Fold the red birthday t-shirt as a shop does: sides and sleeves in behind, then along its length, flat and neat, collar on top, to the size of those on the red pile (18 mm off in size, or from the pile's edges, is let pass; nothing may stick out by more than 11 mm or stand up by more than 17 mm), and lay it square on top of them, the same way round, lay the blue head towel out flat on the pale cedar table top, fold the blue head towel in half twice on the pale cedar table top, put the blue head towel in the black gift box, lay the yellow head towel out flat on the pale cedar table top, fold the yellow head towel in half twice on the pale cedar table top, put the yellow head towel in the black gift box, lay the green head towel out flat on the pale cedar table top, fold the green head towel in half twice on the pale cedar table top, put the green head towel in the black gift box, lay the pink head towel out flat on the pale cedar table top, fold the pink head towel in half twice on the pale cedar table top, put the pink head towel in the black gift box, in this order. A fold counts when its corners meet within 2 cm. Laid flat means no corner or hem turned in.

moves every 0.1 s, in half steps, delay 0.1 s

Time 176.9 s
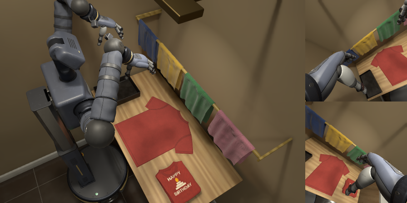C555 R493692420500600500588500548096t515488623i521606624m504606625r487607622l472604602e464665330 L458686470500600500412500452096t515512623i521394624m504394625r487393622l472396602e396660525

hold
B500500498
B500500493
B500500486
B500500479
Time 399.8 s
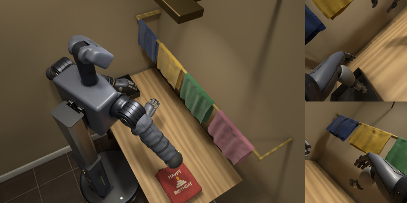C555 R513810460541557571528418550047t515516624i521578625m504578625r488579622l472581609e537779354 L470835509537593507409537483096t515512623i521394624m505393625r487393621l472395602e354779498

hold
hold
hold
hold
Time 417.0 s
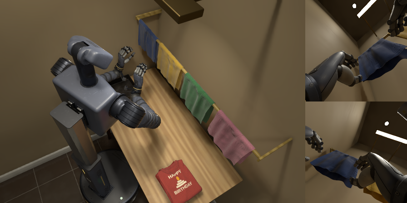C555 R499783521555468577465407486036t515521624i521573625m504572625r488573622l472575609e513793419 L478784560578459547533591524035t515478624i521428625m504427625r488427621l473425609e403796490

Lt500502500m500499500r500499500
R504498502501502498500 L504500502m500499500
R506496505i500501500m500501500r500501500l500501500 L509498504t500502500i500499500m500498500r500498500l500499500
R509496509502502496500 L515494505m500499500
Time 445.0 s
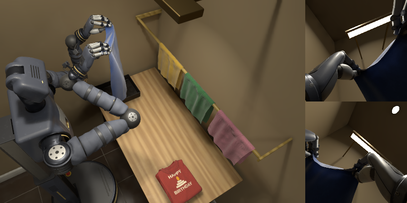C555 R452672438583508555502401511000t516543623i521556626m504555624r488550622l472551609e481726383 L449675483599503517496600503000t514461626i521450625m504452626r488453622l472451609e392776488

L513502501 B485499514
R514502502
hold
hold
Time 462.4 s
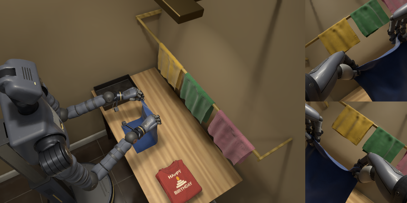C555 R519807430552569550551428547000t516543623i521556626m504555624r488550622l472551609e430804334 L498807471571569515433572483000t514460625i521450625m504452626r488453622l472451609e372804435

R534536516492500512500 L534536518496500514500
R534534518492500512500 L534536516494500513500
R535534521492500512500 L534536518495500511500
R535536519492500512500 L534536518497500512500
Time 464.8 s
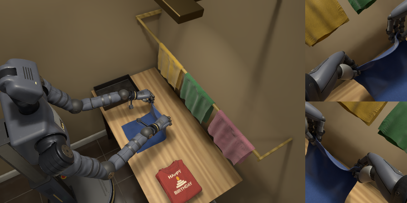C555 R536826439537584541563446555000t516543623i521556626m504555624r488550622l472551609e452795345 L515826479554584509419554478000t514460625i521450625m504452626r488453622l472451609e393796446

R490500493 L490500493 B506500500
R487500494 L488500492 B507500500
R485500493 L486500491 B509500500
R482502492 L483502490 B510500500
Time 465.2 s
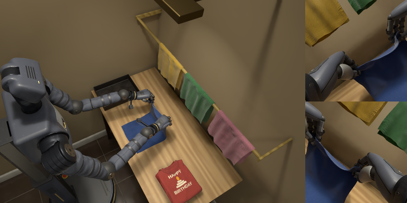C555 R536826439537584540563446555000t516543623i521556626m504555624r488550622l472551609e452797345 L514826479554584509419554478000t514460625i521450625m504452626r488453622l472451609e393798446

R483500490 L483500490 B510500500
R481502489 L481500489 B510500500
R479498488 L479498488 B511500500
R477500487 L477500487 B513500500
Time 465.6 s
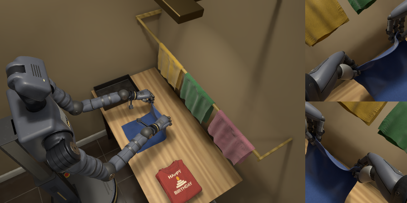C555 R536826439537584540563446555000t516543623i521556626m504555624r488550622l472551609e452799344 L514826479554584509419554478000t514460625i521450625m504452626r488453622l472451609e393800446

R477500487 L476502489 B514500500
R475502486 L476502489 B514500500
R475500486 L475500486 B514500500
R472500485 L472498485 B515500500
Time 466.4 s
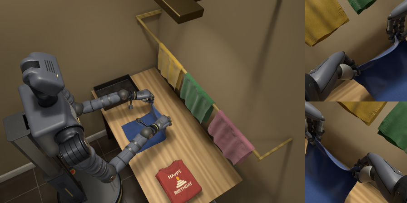C555 R536826439537584540563446555000t516543623i521556626m504555624r488550622l472551609e452803344 L514826479554584509419554478000t514460625i521450625m504452626r488453622l472451609e393804445

R468498483 L468500483 B517500500
R468500483 L470500484 B517500500
R468502483e478504476 L471500482 B517500500
R470500484 L469500481 B518500500
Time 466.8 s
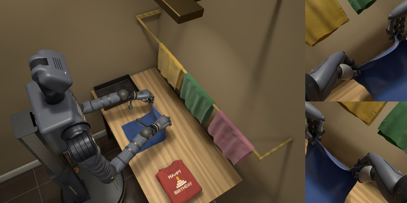C555 R535826439537584540563446555000t516543623i521556626m504555624r488550622l472551609e453804343 L514826479554584509419554478000t514460625i521450625m504452626r488453622l472451609e393805445

R470500484 L468502483 B518500501
R468500483 L470500484e471502478 B518500500
R468500483 L470500484e473500478 B517500500
R470500484 L468500483e471500482 B517500500
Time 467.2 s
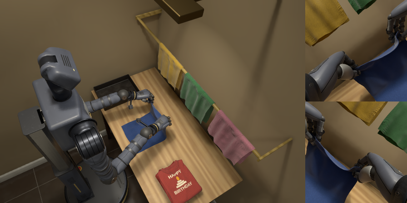C555 R535826439537584541563446555000t516543623i521556626m504555624r488550622l472551609e454805342 L514826479554584508419554478000t514460625i521450625m504452626r488453622l472451609e394805444

R471500482 L468500483e470500484 B517500500
R470500484 L470500484 B517500500
R472500485 L472500485 B516500500
R472500485 L474500486 B516500500
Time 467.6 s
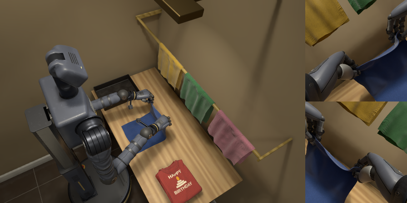C555 R535826439537584541563446555000t516543623i521556626m504555624r488550622l472551609e454805342 L514826479554584509419554478000t514460625i521450625m504452626r488453622l472451609e393805444

R472500485 L472500485 B515500500
R474500486 L474500486 B515500500
R475500486 L475500486 B514500500
R477500487 L475500486 B513500500
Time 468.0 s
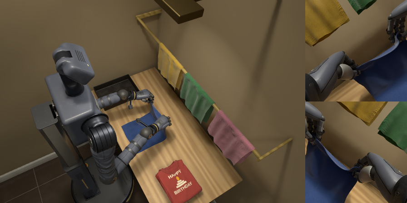C555 R535826439537584541563446555000t516543623i521556626m504555624r488550622l472551609e454804342 L514826479554584509419554478000t514460625i521450625m504452626r488453622l472451609e393804445

R477500487 L477500487 B513500500
R477500487 L479500488 B512500500
R481500489 L481500489 B511500500
R483500490 L481500489 B510500500
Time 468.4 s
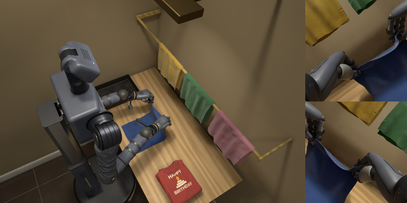C555 R535826439537584540563446555000t516543623i521556626m504555624r488550622l472551609e454804342 L514826479554584508419554478000t514460625i521450625m504452626r488453622l472451609e393804445

R482498492 L483500490 B510500500
R484500492 L485500491 B509500500
R488500492 L487500494 B508500500
R488500492 L489500495 B506500500
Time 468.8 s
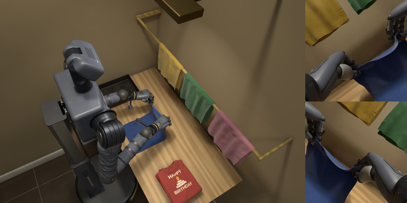C555 R535826439537584541563446555000t516543623i521556626m504555624r488550622l472551609e454803343 L514826479554584508419554478000t514460625i521450625m504452626r488453622l472451609e393802445

R490500493 L489498495 B505500500
R491500496 L489498495 B505500500
R493500497 L493500497 B504500500
R496500498 B503500500
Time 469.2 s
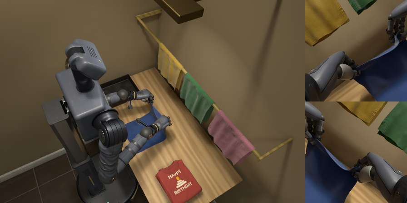C555 R535826439537584540563446555000t516543623i521556626m504555624r488550622l472551609e453802343 L514826479554584509419554478000t514460625i521450625m504452626r488453622l472451609e393802446

R498500499 L498500499
hold
hold
hold
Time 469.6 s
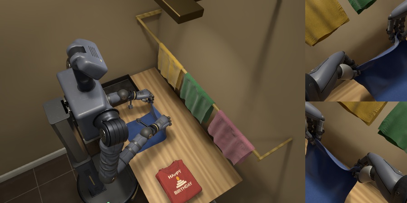C555 R535826439537584541563446555000t516543623i521556626m504555624r488550622l472551609e454802343 L514826479554584508419554478000t514460625i521450625m504452626r488453622l472451609e393802446

hold
R500500500
hold
hold
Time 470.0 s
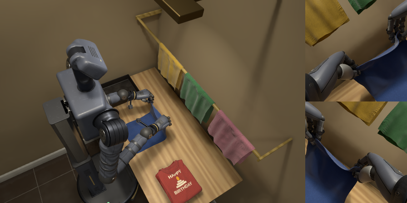C555 R535826439537584540563446555000t516543623i521556626m504555624r488550622l472551609e453802343 L514826479554584508419554478000t514460625i521450625m504452626r488453622l472451609e393802446

R504504502499500502500 L504504502499500502500
R509508504498500504500 L509508504498500504500e508504515
R515514509496500505500 L516514508497500505500e512508526
R519520511495500506500 L520518509497500507500e517508534
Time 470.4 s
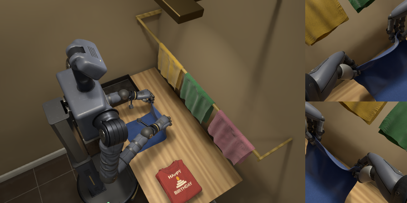C555 R536827439535585540564447556000t516543623i521556626m504555624r488550622l472551609e455802343 L515827480553585508418553478000t514460625i521450625m504452626r488453622l472451609e394802447

R525522514495498506500 L525522512498502510500e523510540
R527526513494498508500e552506507 L526524514498502510500e529508542
R529526514493500510500e560504504 L528528515495502511500e532508546
R530528516493500510500 L531528514495500511500e533506547
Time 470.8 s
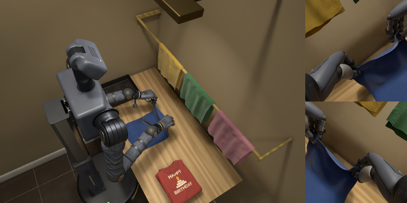C555 R541833442530588536566453558000t516543623i521556626m504555624r488550622l472551609e463804345 L520833482547588505414547477000t514460625i521450625m504452626r488453622l472451609e399804455

R530528516493500510500 L531528514497500512500e534502549
R530526516493498510500 L529528514497502512500e534500549
R528526515491498509500 L528526515495502511500e535498552
R528528515491500509500 L528526515495500511500e535496552
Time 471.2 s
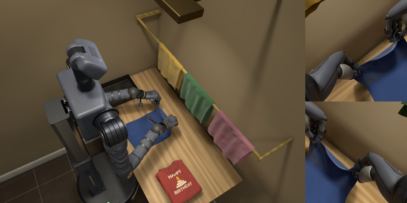C555 R548839445523592531569462561000t515543623i521556626m504555624r488550622l472551609e474804348 L526839485539592502411538477000t514460625i521450625m504452626r488453622l472451609e406805465

R530528516493500510500 L531526514497500512500e538494551
R530526516493500510500 L530528516497502512500e540492552
R531526514494498508500 L530528516495502511500e542490548
R528528515494498508500 L528528515495500511500e542488537
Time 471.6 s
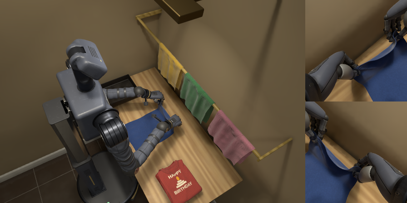C555 R554846449516595526571471564000t515543623i521556626m504555624r488550622l472551609e485803355 L533846489530595499407529476000t514460625i521450625m504452626r488453622l472451609e416803479

R528528515493500510500 L529528514495500511500
R528528515495500511500 L529528514495502511500e546486530
R530528516495498511500e552484520 L531528514496502509500e547482537
R530528516493498510500e560480517 L529528518496502509500
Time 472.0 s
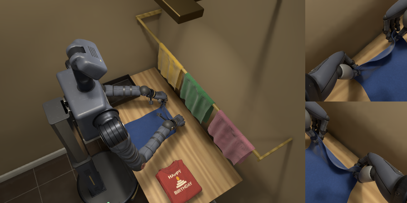C555 R560851452509597522573478565000t515543623i521556626m504555624r488550622l472551609e491802359 L538851492523597495405522476000t514460625i521450625m504452626r488453622l472451609e423801484

R531526514493500510500e553480523 L530526516495502511500
R531526514493500510500e542480533 L531526514495502511500
R530524516493498510500 L532526513497502512500
R529524518493498510500 L531524514497500512500
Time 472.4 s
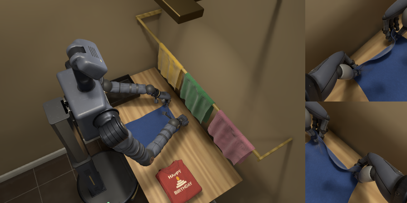C555 R567858456500599516573489567000t515543623i521556626m504555624r488550622l472551609e504796367 L545858496514599492403512477000t514460625i521450625m504452626r488453622l472451609e437796489

R528520515492498507500 L528520515497500512500
R525516514493498506500 L525516514498502510500
R518512508496500505500 L518510508498502508500
R513508506496500505500 L511506505
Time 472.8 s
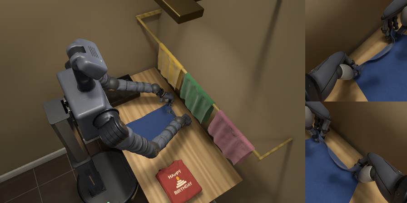C555 R571862458496599512573495568000t515543623i521556626m504555624r488550622l472551609e510793373 L550862498508599489403505477000t514460625i521450625m504452626r488453622l472451609e446792490

L505504503501500503500
hold
hold
hold
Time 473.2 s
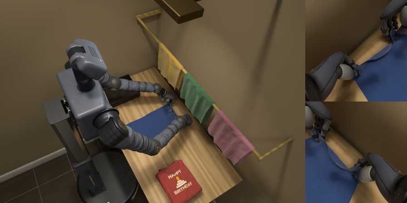C555 R572862459494599510573497568000t515543623i521556626m504555624r488550622l472551609e511791376 L551862499506599490403503477000t514460625i521450625m504452626r488453622l472451609e450790490

hold
R504500502 L502500501
R505500504t501507497i499493497m500498499r500502500l500502500 L504500502t502484494i500509497m501504497r500498500l500499500
R506498505t500498500i499499498m500502500r500507500l500506500 L506498501t501497498i500496501m500495499r500492500l501494500
R506498505t500492502i500503500m500505501r500511500l500509500 L506500501t501499499i500498500m500496499r500494500l500495500
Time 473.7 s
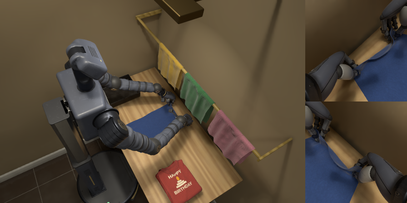C555 R573862459494599510573497568000t515543622i521556625m504555625r488552622l472554609e512790378 L552862499506599490403503477000t515460625i522449626m504450626r488451622l472449609e451789489

R506498505t500488502i500506500m500507501r500508499l502507500 L508498502t500508499i499488500m500487500r500486501l500486501
R505498504r500506500l500507500 L507498503t501501500i500493500m500495500r500497500l500496500
R504498506t500492500i500506500m500506500r500506500l500508500 L507498503t501509500i500488498m500490500r500491500l500494499
R506498507t500497500i500503500m500502500r500504500l499505500 L506500501t500502500i500497499m500499500r500498499
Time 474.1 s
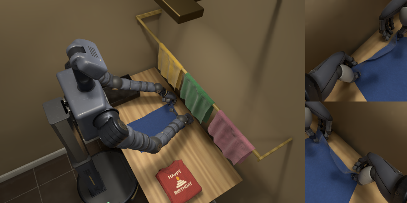C555 R574862460494599510573497568015t515532624i521562625m504562626r488561621l473562609e513789379 L553862500506599490403503477008t515464625i521442626m504441626r488442622l472440610e452788489

R506498505t500495500i500505500m500505500r500506500l500506500 L506500501t500509500i500492500m500492500r500491500l500490500
R506498505m500503500 L504500500t500503500i500498501m500497500r500497500l500494500
R505498504t500495500i500505500m500505500r500506500l500506500 L506498501t500508500i500493501m500492500r500492500l500491500
R505498504i500503500r500503500l500503500 L506498501t500502500i500498500m500498500r500498500l500498500
